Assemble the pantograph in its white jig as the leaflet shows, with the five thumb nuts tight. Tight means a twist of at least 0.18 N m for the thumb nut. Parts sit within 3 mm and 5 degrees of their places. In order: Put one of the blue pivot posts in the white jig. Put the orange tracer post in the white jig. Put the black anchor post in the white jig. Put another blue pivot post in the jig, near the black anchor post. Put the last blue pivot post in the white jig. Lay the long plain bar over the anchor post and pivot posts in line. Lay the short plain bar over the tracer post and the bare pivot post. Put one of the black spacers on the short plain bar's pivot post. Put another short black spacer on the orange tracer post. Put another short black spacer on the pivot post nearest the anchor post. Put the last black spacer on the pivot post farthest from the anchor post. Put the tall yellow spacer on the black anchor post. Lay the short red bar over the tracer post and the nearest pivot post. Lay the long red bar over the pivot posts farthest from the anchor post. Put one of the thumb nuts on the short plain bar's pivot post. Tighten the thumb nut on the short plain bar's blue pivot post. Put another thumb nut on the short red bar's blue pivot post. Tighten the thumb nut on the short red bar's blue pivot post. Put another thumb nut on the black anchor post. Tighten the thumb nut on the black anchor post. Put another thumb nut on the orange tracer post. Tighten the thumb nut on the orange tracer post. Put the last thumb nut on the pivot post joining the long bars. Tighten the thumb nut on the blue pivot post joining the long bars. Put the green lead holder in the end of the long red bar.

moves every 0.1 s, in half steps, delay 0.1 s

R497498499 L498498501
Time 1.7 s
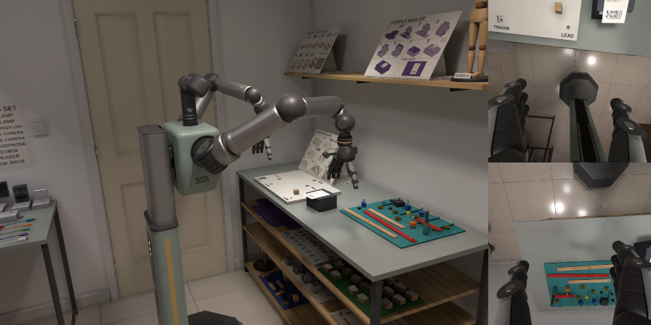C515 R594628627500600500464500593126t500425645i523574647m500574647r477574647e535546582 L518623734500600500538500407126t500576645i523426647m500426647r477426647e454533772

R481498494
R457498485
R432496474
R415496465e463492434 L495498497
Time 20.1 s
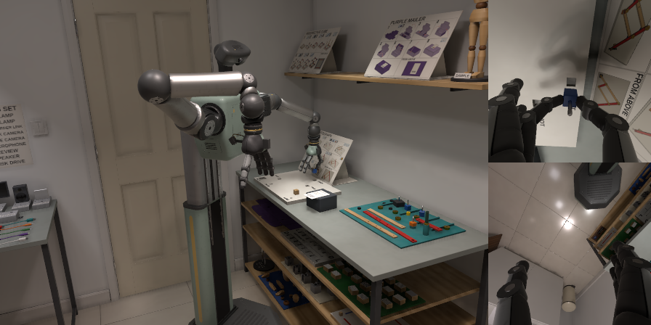C515 R503597556500600499553501585126t500425645i523574647m500574647r477574647e430519547 L596676824499600499594501534016t500518644i523422645m500485646r477422645e536567805

hold
hold
L496498499
hold
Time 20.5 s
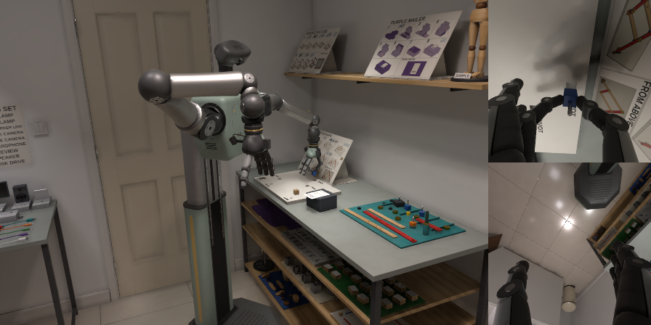C515 R503597556500600500553501585126t500425645i523574647m500574647r477574647e430519547 L596677825499600500594501534016t500518644i523422645m500485646r477422645e536567805

L499500498
L503508495500498500500
L504516494500496500500
L503516497
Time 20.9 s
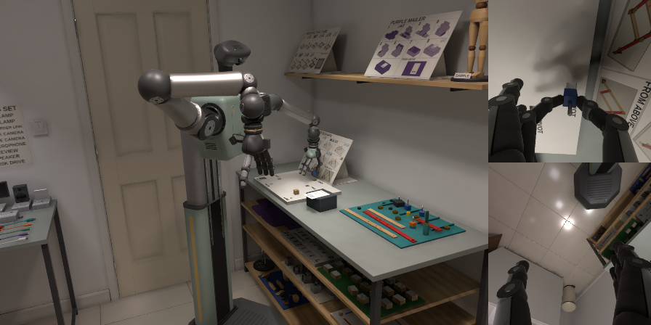C515 R503597556500600499553501585126t500425645i523574647m500574647r477574647e430519547 L596678824499600500594501535016t500518644i523422645m500485646r477422645e537567805

L501512497
L499506498
L497500499500498500500
hold
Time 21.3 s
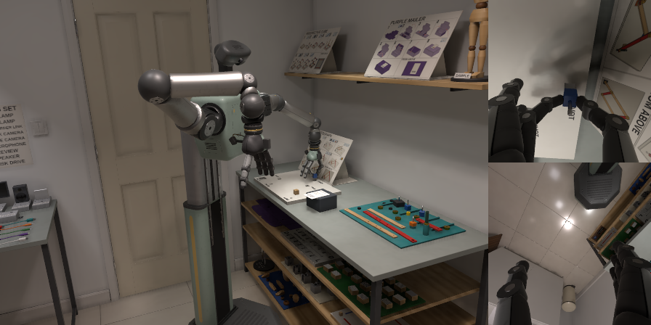C515 R503597556500600499553501585126t500425645i523574647m500574647r477574647e430519547 L597682824499600500593501536016t500518644i523422645m500485646r477422645e539568804

hold
L497506499499498498500
L496514499
L496516499
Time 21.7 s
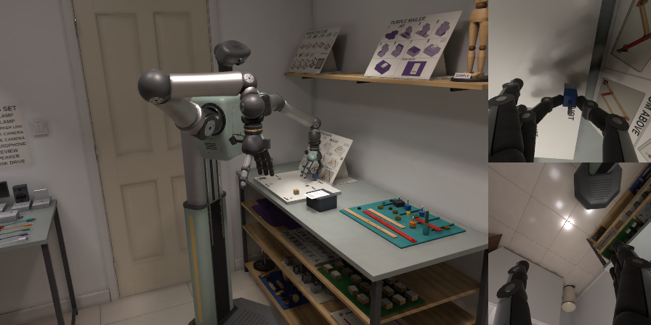C515 R503597556500600500553501585126t500425645i523574647m500574647r477574647e430519547 L597683824500600500593501537016t500518644i523422645m500485646r477422645e539568804

L497512499
L500508500
L498506501
L497506499
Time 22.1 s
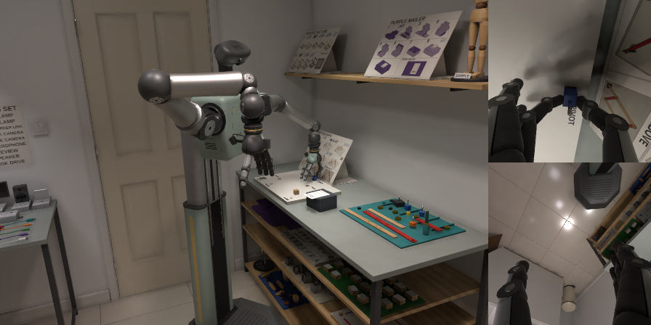C515 R503597556500600499553501585126t500425645i523574647m500574647r477574647e430519547 L597686824500600500593500537016t500518644i523422645m500485646r477422645e541569803

L497506499
hold
hold
hold
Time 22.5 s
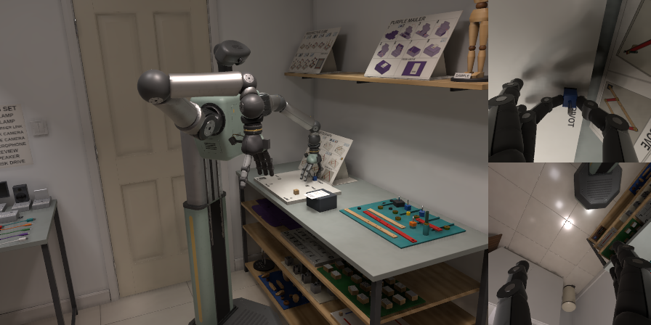C515 R502597556500600500553501585126t500425645i523574647m500574647r477574647e430519547 L597686824500600500593500537016t500518644i523422645m500485646r477422645e541569803

L497494499e490504501
L497482499
L497476499
L496474499
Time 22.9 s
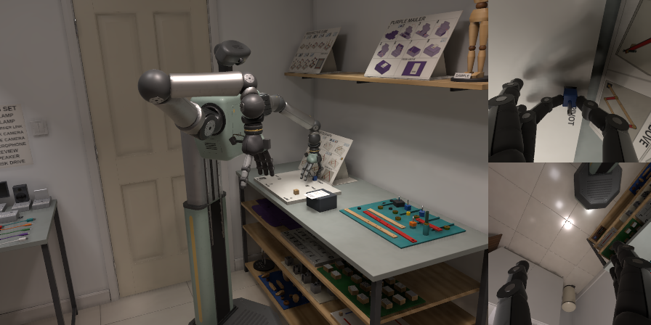C515 R503597556499600499553501585126t500425645i523574647m500574647r477574647e430519547 L597684824500600500593500537016t500518644i523422645m500484646r477422645e539569804

L496482499
hold
hold
hold
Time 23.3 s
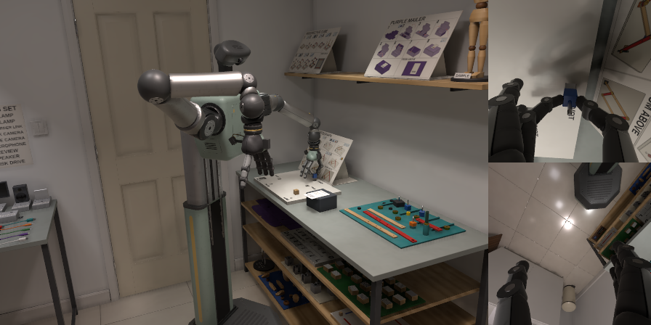C515 R502597556500600500553501585126t500425645i523574647m500574647r477574647e430519547 L597682824500600500593500537016t500518644i523422645m500484646r477422645e538568804

L500506500500498500500
L498514501
L498516501
L498512501
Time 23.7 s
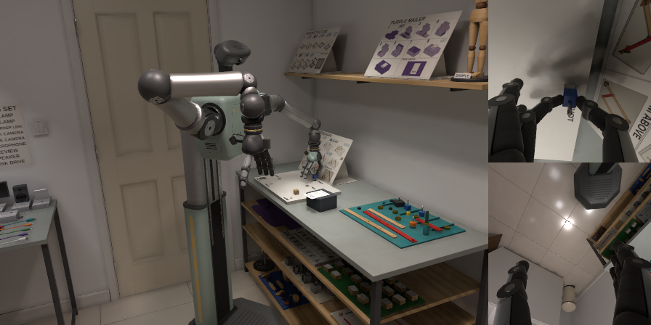C515 R503597556500600499553501585126t500425645i523574647m500574647r477574647e430519547 L597684824500600500592501538016t500518644i523422645m500484646r477422645e540569804

L497508499
L497506499
L497506499
L497504499
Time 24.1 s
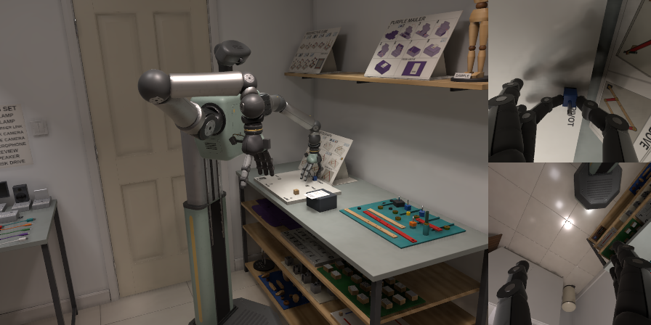C515 R503597556500600499553501585126t500425645i523574647m500574647r477574647e430519547 L597686824500600500593501538016t500518644i523422645m500484646r477422645e541569803

L497502499
hold
hold
hold
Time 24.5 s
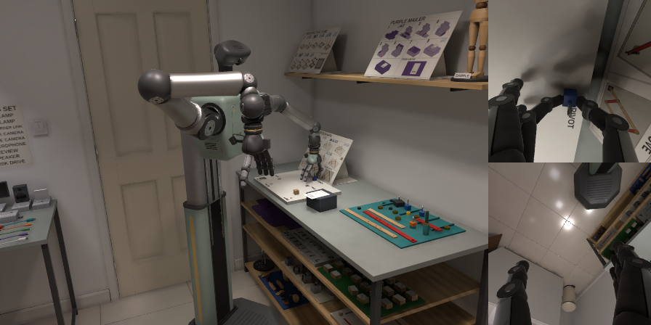C515 R503597556500600499553501585126t500425645i523574647m500574647r477574647e430519547 L597687824500600500593501538016t500518644i523422645m500484646r477422645e542569803

hold
L497506499
L497512499
hold
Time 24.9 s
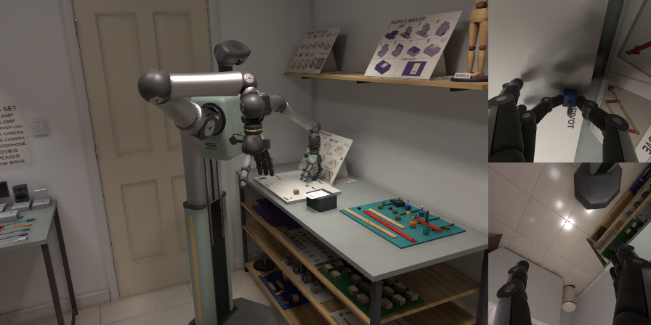C515 R503597556500600499553501585126t500425645i523574647m500574647r477574647e430519547 L597688824500600500593501538016t500518644i523422645m500484646r477422645e543569803

L500500500t500487495m500521491
Lt500495499m500508498
Lt500501500m500500501
Lm500499500
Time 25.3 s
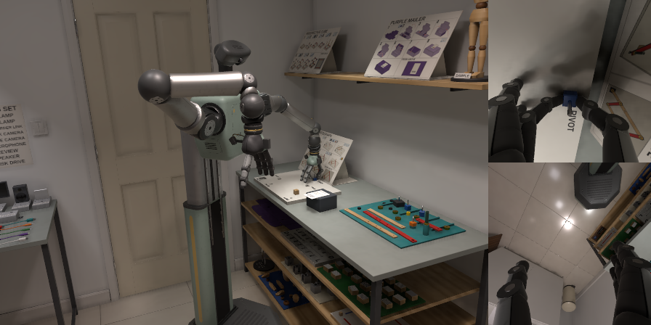C515 R503597556500600499553501585126t500425645i523574647m500574647r477574647e430519547 L597689824500600500593501538017t500519645i523422645m500484647r477422645e543569803

L497498499t500501499
hold
hold
Lt500504500m500497499
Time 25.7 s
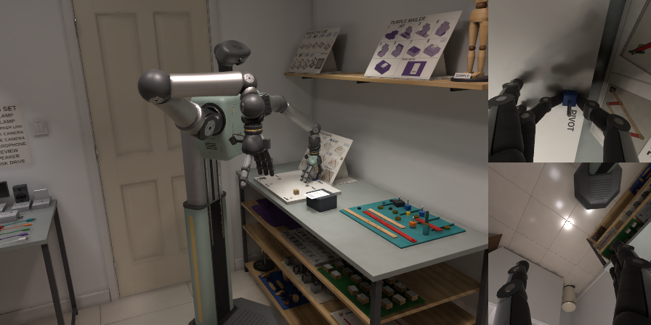C515 R503597556500600499553501585126t500425645i523574647m500574647r477574647e430519547 L597689824500600500593500538021t500520644i523422645m500482647r477422645e543569803

Lt500508500i500488493m500492499r500488493
Lt500508501i500486492m500491500r500486492
Lt500504501i500486492m500495501r500486492
Li500487491r500487491
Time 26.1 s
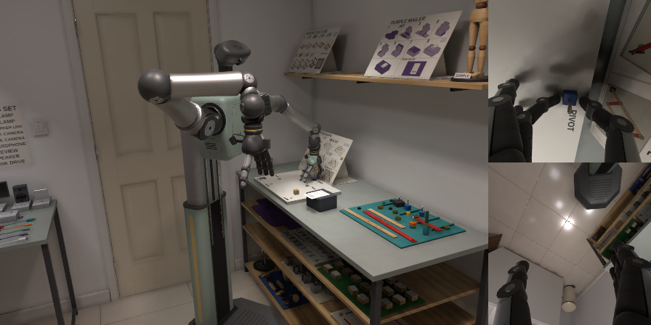C515 R503597556500600499553501585126t500425645i523574647m500574647r477574647e430519547 L597689824500600500593500538032t500525644i523414641m500476646r477414641e543569803

L498496501t500502500i500489491m500499500r500489491
L498484501i500491493m500499500r500491493
L497468499e479500507
L497450499i500497498r500497498
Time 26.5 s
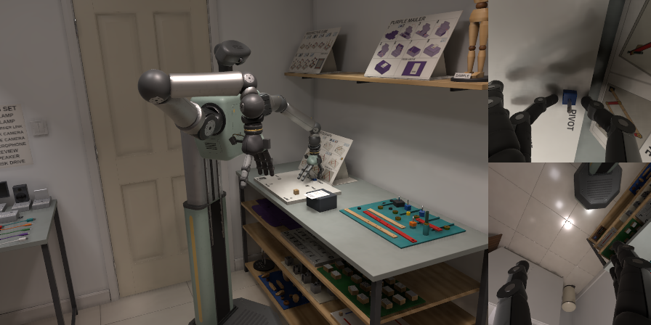C515 R503597556500600499553501585126t500425645i523574647m500574647r477574647e430519547 L597687824500600500593500538037t500528645i523399630m500474647r477399630e541569803

L497438499
L497442499
L498456501
L498474501
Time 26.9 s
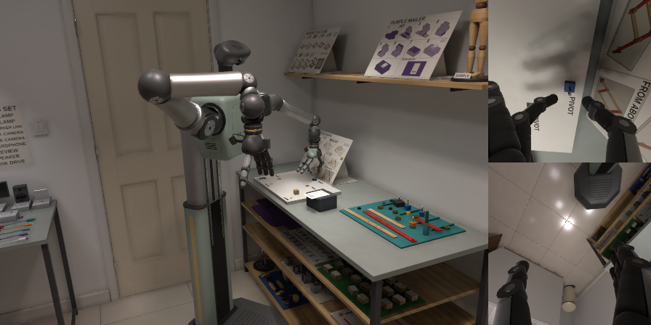C515 R502597556500600499553501585126t500425645i523574647m500574647r477574647e430519547 L597676824500600500593500538038t500529645i523398629m500474647r477398629e536567805

hold
hold
L497498499
hold
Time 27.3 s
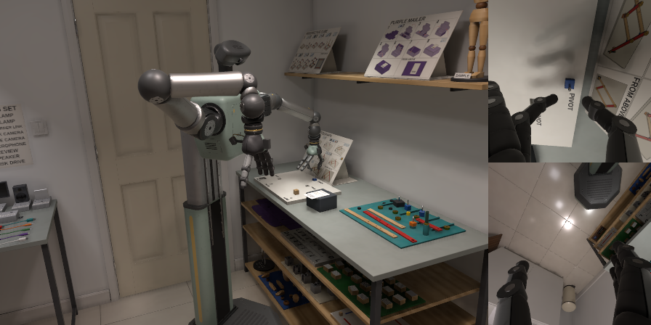C515 R503597556500600499553501585126t500425645i523574647m500574647r477574647e430519547 L597673824500600499592501538038t500529645i523398629m500474647r477398629e535566805

B504498498
B511495495
B520490492
B527486489
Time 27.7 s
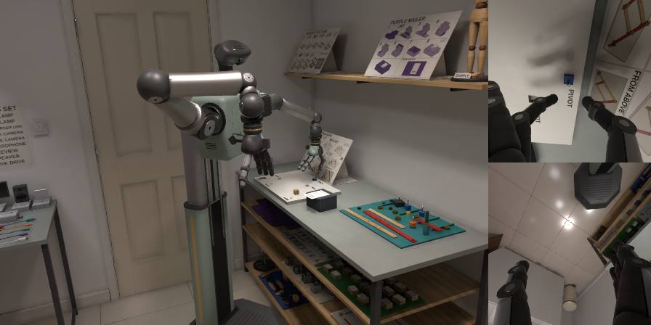C515 R503597553500600499554501584126t500425645i523574647m500574647r477574647e431519544 L601673819500600499593500537038t500529645i523398629m500474647r477398629e539566800

B535483486
B541480483
B547476481
B552473478
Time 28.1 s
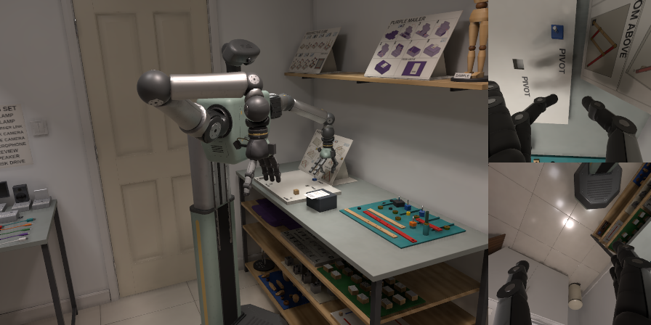C515 R507597534500600499558501581126t500425645i523574647m500574647r477574647e434519529 L618673795500600499595501532038t500529645i523398629m500474647r477398629e555566780

B555472477
B559470475
B561470475
B562469474
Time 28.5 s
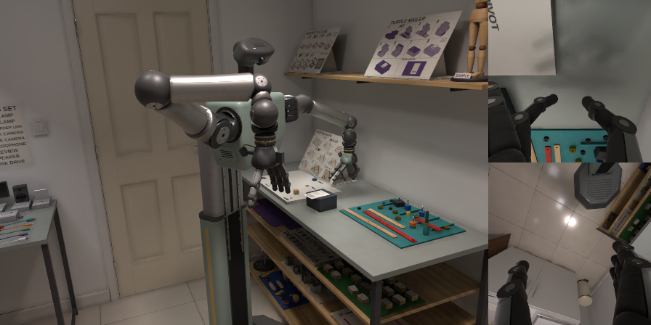C515 R511597507500600500564501577126t500425645i523574647m500574647r477574647e438519507 L641673759500600500597501525038t500529645i523398629m500474647r477398629e577566749

B562468474
B561469474
B560470475
B556471476
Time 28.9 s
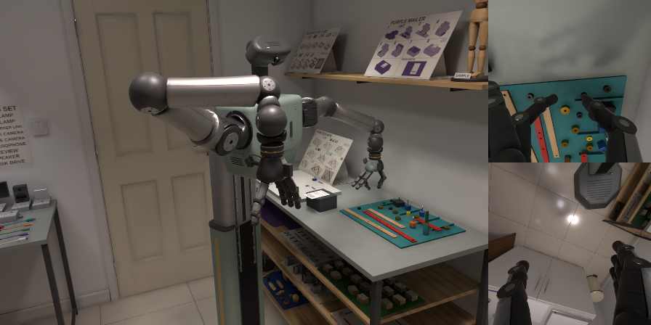C515 R512597478499600500570501572126t500425645i523574647m500574647r477574647e440519485 L662673719499600500598501517038t500529645i523398629m500474647r477398629e597566714

B551473479
B548476480
B542480483
B535483485
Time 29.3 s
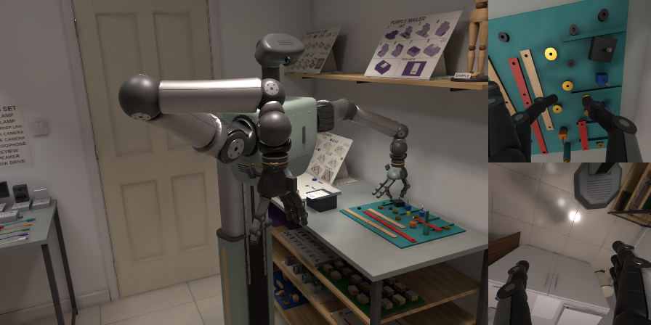C515 R512597455500600500574500567126t500425645i523574647m500574647r477574647e440519467 L675673687499600500599501512038t500529645i523398629m500474647r477398629e611566687

B528486488
B520490492
B512494495
hold
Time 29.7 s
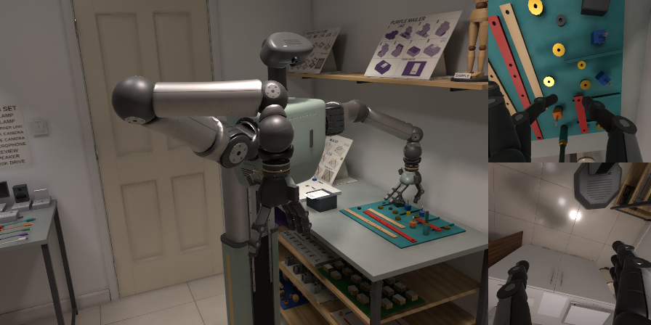C515 R511598446499600500576500565126t500425645i523574647m500574647r477574647e439519460 L681673674499600500600501509038t500529645i523398629m500474647r477398629e616566675

hold
hold
hold
hold
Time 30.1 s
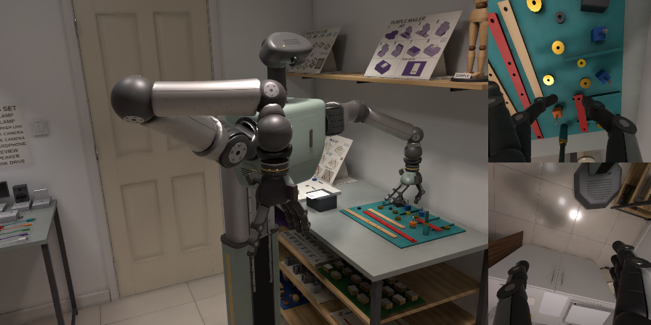C515 R511597446500600499576501565126t500425645i523574647m500574647r477574647e439519459 L681673674499600499600501509038t500529645i523398629m500474647r477398629e617566674

hold
hold
hold
hold
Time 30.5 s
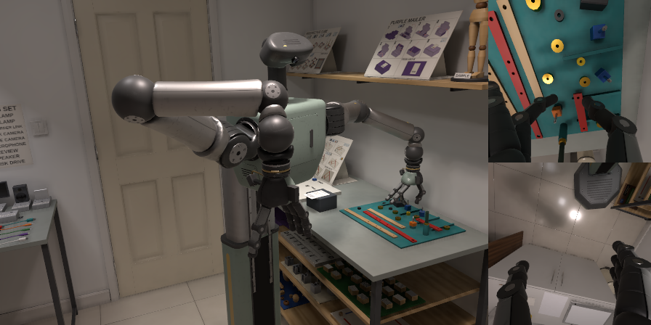C515 R511597445499600500576501565126t500425645i523574647m500574647r477574647e440519459 L681673673499600500600501509038t500529645i523398629m500474647r477398629e617566674

hold
L493492479500490500500t500498500m500501500
L487488454502480499500m500505499
L481490435502474499500t500494499i500502502m500510498r500502502
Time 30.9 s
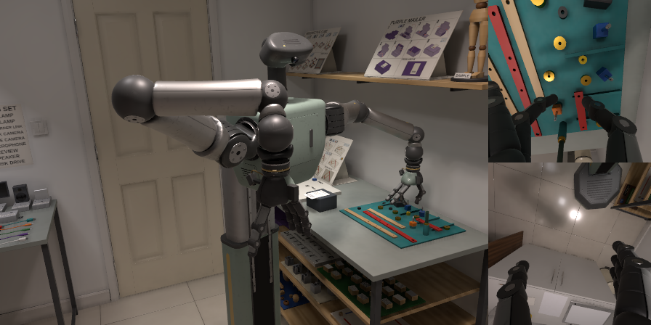C515 R511597446499600500576501565126t500425645i523574647m500574647r477574647e440519459 L680672668500600500599500516036t500528645i523398629m500475647r477398629e616566674

L479496429502470499500t500499500i500500499m500501500r500500499
L482504432500472500500e501512497
L482512441501474502500m500495501e508516493
L489522461500484500500i500496496r500496496
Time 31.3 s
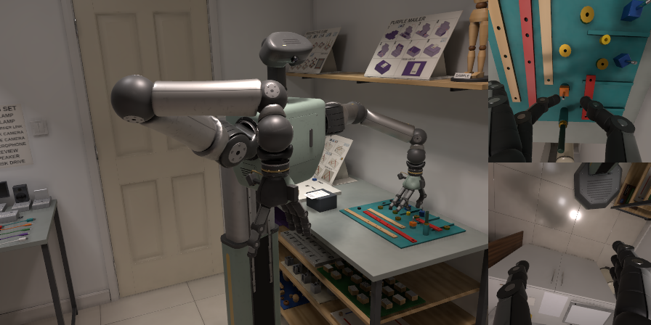C515 R511597446499600500576501565126t500425645i523574647m500574647r477574647e440518458 L677673654500600501593500536032t500526645i523401632m500477646r477401632e615568674

L494528481500492500500i500496496r500496496
L494518494i500496496r500496496
hold
hold
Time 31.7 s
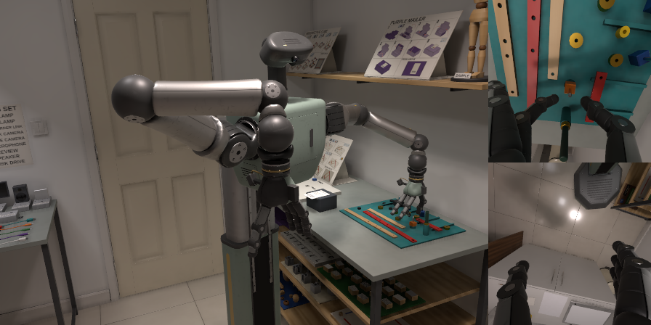C515 R511597446499600500576501565126t500425645i523574647m500574647r477574647e440519458 L676678651499600502592500540034t500526645i523401633m500475647r477401633e617569673

L498498501
L498502501i500496496r500496496
L498520501500504500500
L498538501500508500500
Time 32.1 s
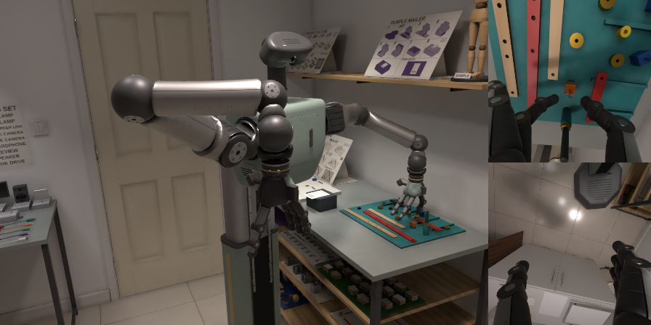C515 R511597446500600500576501565126t500425645i523574647m500574647r477574647e440519458 L676678651499600501592500539034t500526645i523402633m500475647r477402633e617569673

L498546501
L498540501499502498500i500496496r500496496e517506488
L498524501e505510496
hold
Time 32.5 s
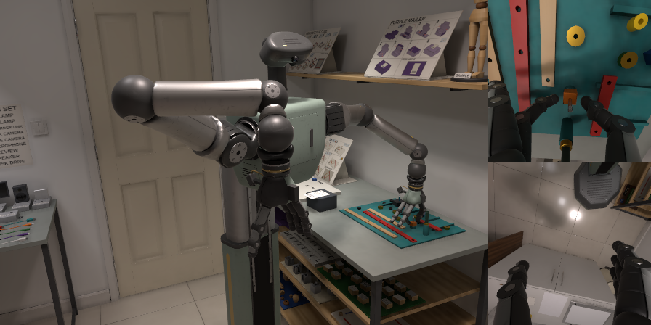C515 R511597446499600500576501565126t500425645i523574647m500574647r477574647e440519458 L676688652500600501593500536034t500526645i523402633m500475647r477402633e621570670

L496498501
Li500496496r500496496
Lt500499500i500495496m500502500r500495496
Lt500495500m500505500
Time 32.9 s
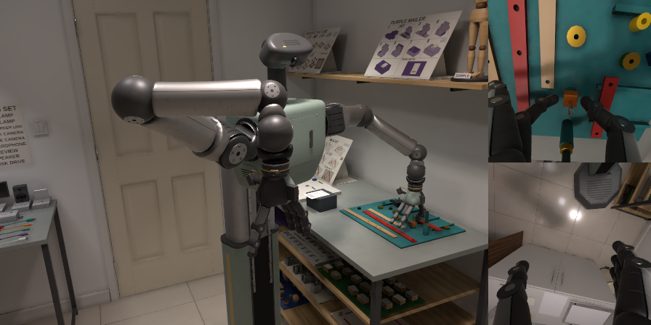C515 R511597446500600500576501565126t500425645i523574647m500574647r477574647e440519459 L676688652500600501593500536034t500526645i523402633m500475647r477402633e621570670

Lt500492500m500509500
Lt500489500m500511500
Lt500489500m500510500
Lt500496499i500500499m500507498r500500499
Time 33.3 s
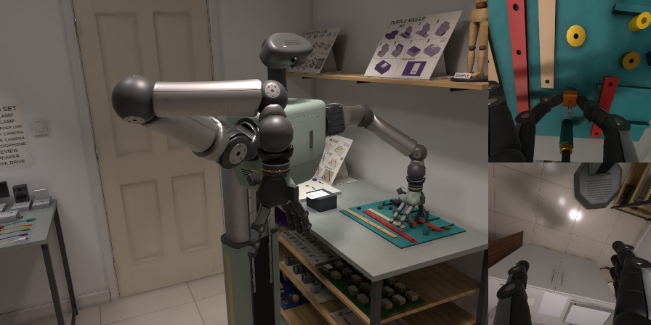C515 R511597446499600500576501565126t500425645i523574647m500574647r477574647e440519459 L676688652500600501593499536019t500519645i523398630m500483647r477398630e621570670

Lt500491496i500502502m500517492r500502502
L498500501t500485492i500505504m500527485r500505504
L498498501t500483492i500506505m500527486r500506505
L498488501t500481491i500507505m500528486r500507505
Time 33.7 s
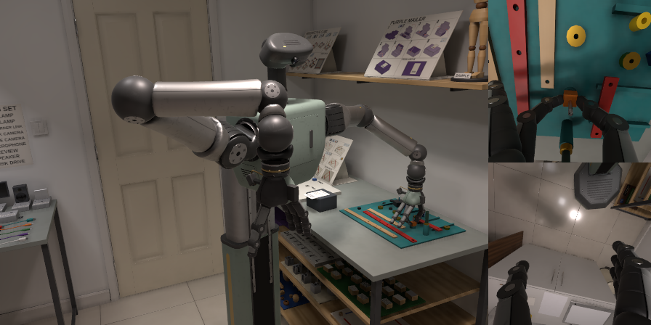C515 R511597446499600500576501565126t500425645i523574647m500574647r477574647e440519459 L676688652500600501593500536016t500519644i523403634m500485646r477403634e621570670

L498478501t500481492i500506505m500527487r500506505
L498462501i500506504r500506504
L497446499i500506504r500506504
L496436499
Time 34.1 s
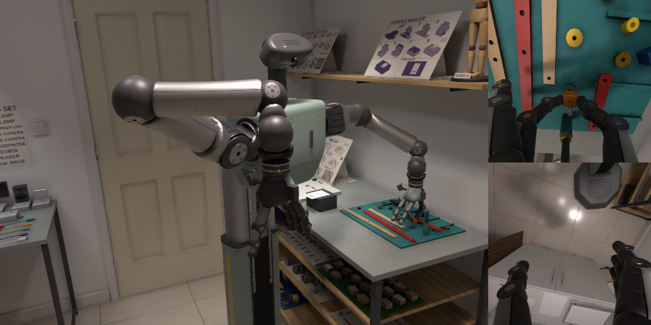C515 R511597446499600500576501565126t500425645i523574647m500574647r477574647e440519459 L676681651500600501593500536016t500518644i523411640m500485646r477411640e618569673

L498434501i500504503r500504503e479496513
L498444501
L497460499
L498476501i500498499r500498499e503488501
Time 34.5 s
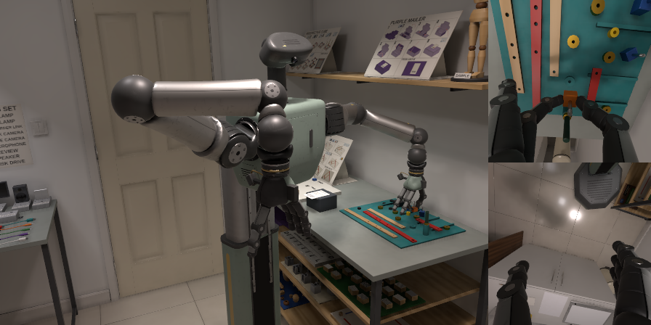C515 R511597446499600500576501565126t500425645i523574647m500574647r477574647e440519459 L676669651500600501593499536016t500518644i523414642m500485646r477414642e614568675

hold
hold
hold
hold
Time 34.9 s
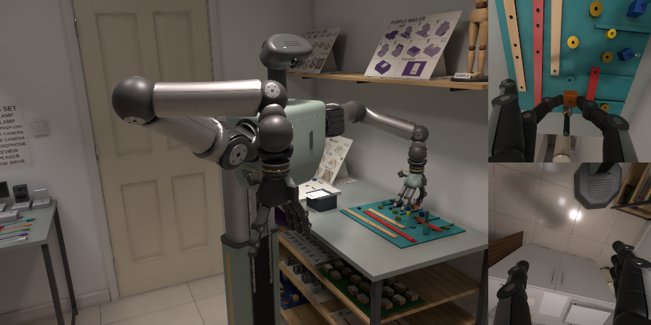C515 R511597446499600500576501565126t500425645i523574647m500574647r477574647e440519459 L676668651500600501593500536016t500518644i523413641m500485646r477413641e614567675

B495502505
B487506515
B477511526
B468514536
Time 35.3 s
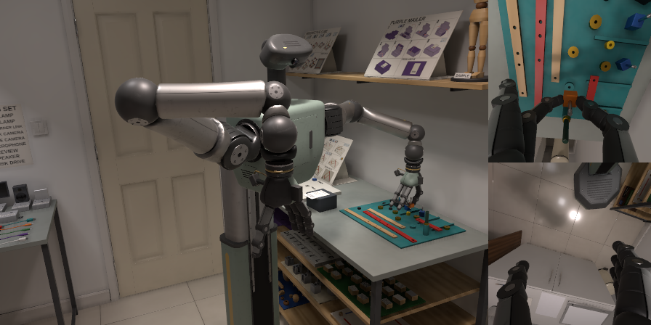C515 R515598450499600500573500568126t500425645i523574647m500574647r477574647e442520461 L671668662500600502592500540016t500518644i523413641m500485646r477413641e608567685

B459517545
B452520553
B446523559
B441524565
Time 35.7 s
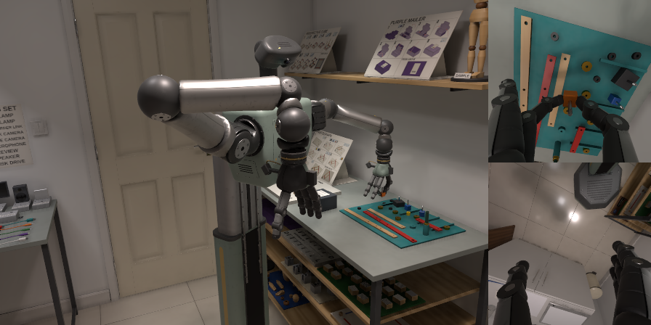C515 R527597473500600500562501579126t500425645i523574647m500574647r477574647e453520472 L648668707499600501584500554016t500518644i523413641m500485646r477413641e582567718

B438525568
B438525569
B437525570
B439524567
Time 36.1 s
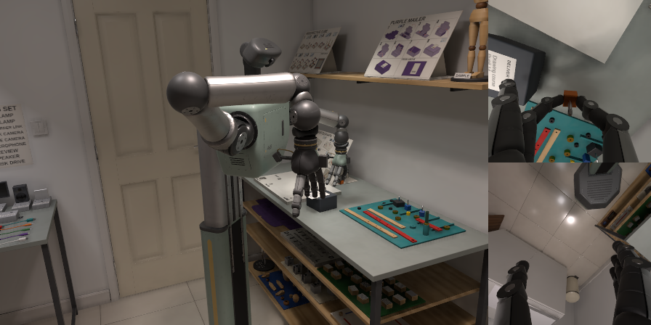C515 R536597501500600499546501589126t500425645i523574647m500574647r477574647e463520484 L613668754499600501573500568016t500518644i523413641m500485646r477413641e552567748

L498496494 B442523564
B447522559
B454519553
B461516544
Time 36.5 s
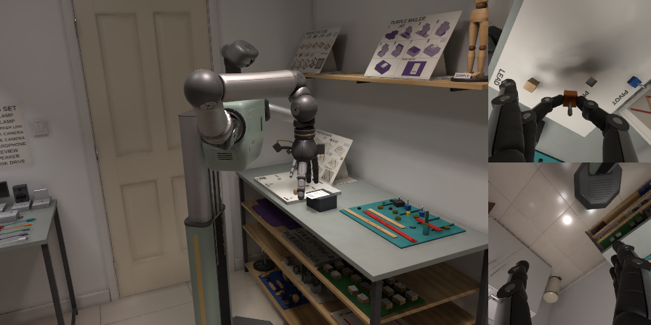C515 R539597534500600499527501596126t500425645i523574647m500574647r477574647e473520505 L563668796500600501558500582016t500518644i523413641m500485646r477413641e499567781

B470513534
B478510525
B488506514
hold
